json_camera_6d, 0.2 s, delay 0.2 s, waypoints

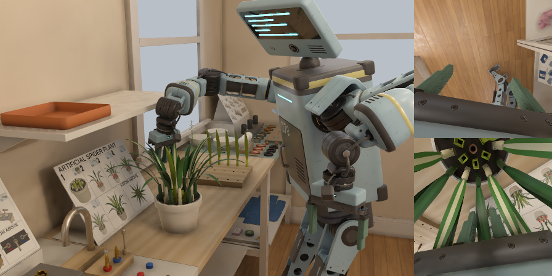R -170 83 1544, -17 90 41, -68 19 -71, 26. L 299 226 969, 3 97 22, -70 -14 70, 110. Base. Camera 686, -2 -97 -24
{"right": {"position": [-0.170, 0.083, 1.544], "rotation": [0.714, 0.395, -0.578, -0.680, 0.194, -0.707], "gripper": 0.026}, "left": {"position": [0.299, 0.226, 0.969], "rotation": [-0.709, 0.176, -0.683, -0.705, -0.141, 0.695], "gripper": 0.110}, "base": [0.000, 0.000, 0.000]}

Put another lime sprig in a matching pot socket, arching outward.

{"right": {"position": [-0.170, 0.080, 1.543], "rotation": [0.714, 0.394, -0.579, -0.680, 0.193, -0.707], "gripper": 0.025}, "left": {"position": [0.299, 0.226, 0.969], "rotation": [-0.709, 0.175, -0.683, -0.705, -0.141, 0.695], "gripper": 0.110}, "base": [0.000, 0.000, 0.000]}
